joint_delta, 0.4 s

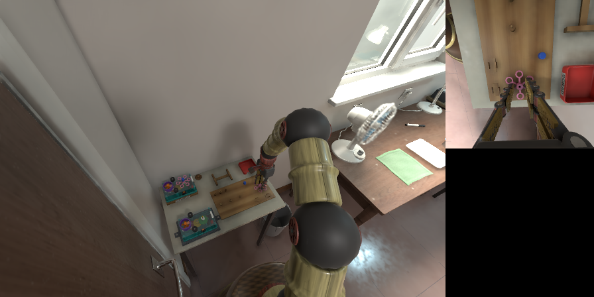R joints 14 31 36 84 0 30 63, 594 -135 41, -1 0 -100, 97 23 -1, 27. Torso joints 267. Camera 58 176 978, 66 -12 -74, -17 -99 0

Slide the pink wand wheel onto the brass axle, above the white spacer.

R500503501498500496500473
